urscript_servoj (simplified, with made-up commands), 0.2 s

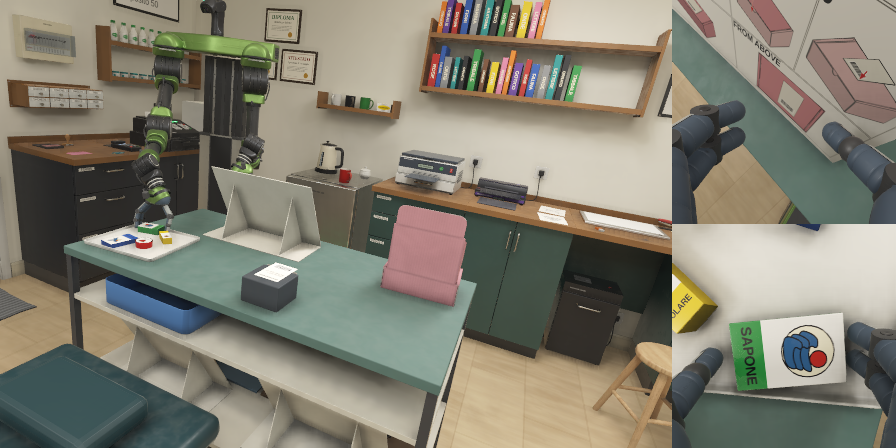R joints -23 43 35 39 -52 89, 712 89 884, 31 0 -95, 1 -100 0, 97, tips 0 -58 145, 12 56 147, -12 56 147. L joints 22 -8 125 27 -90 87, 475 364 992, 35 39 -85, 43 -87 -23, 60, tips 0 39 145, 12 -38 146, -12 -38 147. Torso joints 714. Base. Camera 2095 959 1439, -95 -13 -29, -17 98 12
right: servoj([-0.4021, 0.7452, 0.6161, 0.6795, -0.9141, 1.5486])
right: rq_move(59)
right: set_thumb([0.000, -0.058, 0.145])
right: set_index([0.012, 0.056, 0.147])
right: set_middle([-0.012, 0.056, 0.147])
left: servoj([0.3883, -0.1428, 2.1798, 0.4649, -1.5651, 1.5118])
left: rq_move(134)
left: set_thumb([0.000, 0.039, 0.145])
left: set_index([0.012, -0.038, 0.146])
left: set_middle([-0.012, -0.038, 0.147])
set_torso([0.714])
set_base([0.000, 0.000, 0.0000])

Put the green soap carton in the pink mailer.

right: servoj([-0.4007, 0.7463, 0.6105, 0.6852, -0.9117, 1.5418])
right: rq_move(71)
right: set_thumb([0.000, -0.054, 0.145])
right: set_index([0.012, 0.052, 0.147])
right: set_middle([-0.012, 0.052, 0.147])
left: servoj([0.3877, -0.1417, 2.1789, 0.4646, -1.5653, 1.5124])
left: set_thumb([0.000, 0.040, 0.145])
left: set_middle([-0.012, -0.038, 0.146])
set_base([0.000, 0.000, -0.0003])
